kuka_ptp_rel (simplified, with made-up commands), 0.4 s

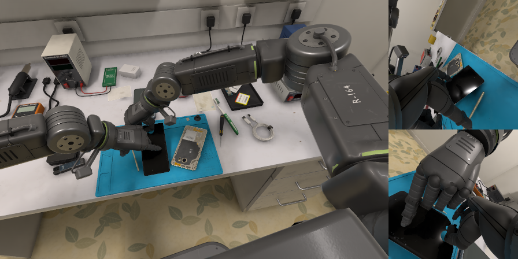R joints 94 26 -108 98 95 -37 -18, 496 31 50, 11 -1 -99, 10 99 0, 6, tips 15 26 90, 15 52 91, 5 38 55, -9 35 48, -18 35 44. L joints 89 46 -103 122 80 -38 -25, 428 42 52, 29 -4 -96, 11 99 0, 61, tips 13 11 103, 13 -89 104, 5 -36 62, -8 -34 55, -18 -33 50. Torso joints 598. Base. Head -17 52. Camera 126 -21 501, 58 -18 -79, -29 -96 0

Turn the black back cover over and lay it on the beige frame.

R: PTP_REL {A1 0.10, A2 0.01, A3 0.02, A4 0.08, A5 -0.01, A6 -0.05, A7 0.10}
R: GRIP(0.0)
L: PTP_REL {A1 -2.42, A2 -4.55, A3 -0.07, A4 -2.87, A5 -4.44, A6 0.30, A7 4.22}
L: GRIP(60.6)
